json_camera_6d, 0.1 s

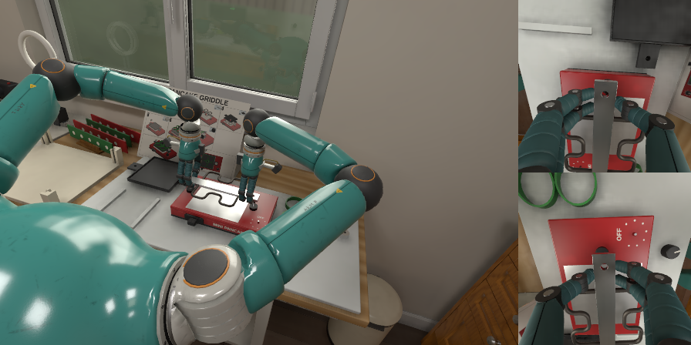R -30 66 827, -11 82 56, -26 52 -81, 24, tips 0 -21 145, 12 20 147, -12 20 147. L -212 20 859, -11 82 56, 26 -52 81, 24, tips 0 21 145, 12 -20 146, -12 -20 146. Base. Camera 636, 11 -82 -56
{"right": {"position": [-0.030, 0.066, 0.827], "rotation": [0.960, 0.231, -0.158, -0.259, 0.524, -0.811], "gripper": 0.024, "thumb": [0.000, -0.021, 0.145], "index": [0.012, 0.020, 0.147], "middle": [-0.012, 0.020, 0.147]}, "left": {"position": [-0.212, 0.020, 0.859], "rotation": [-0.959, -0.238, 0.155, 0.261, -0.524, 0.811], "gripper": 0.024, "thumb": [0.000, 0.021, 0.145], "index": [0.012, -0.020, 0.146], "middle": [-0.012, -0.020, 0.146]}, "base": [0.000, 0.000, 0.000]}

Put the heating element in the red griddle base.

{"right": {"position": [-0.026, 0.067, 0.829], "rotation": [0.961, 0.227, -0.160, -0.258, 0.514, -0.818], "gripper": 0.009, "thumb": [0.000, 0.005, 0.133], "index": [0.012, 0.000, 0.139], "middle": [-0.012, 0.000, 0.139]}, "left": {"position": [-0.210, 0.020, 0.863], "rotation": [-0.959, -0.239, 0.155, 0.260, -0.515, 0.817], "gripper": 0.009, "thumb": [0.000, -0.004, 0.133], "index": [0.012, 0.000, 0.139], "middle": [-0.012, -0.001, 0.139]}, "base": [0.000, 0.000, 0.000]}
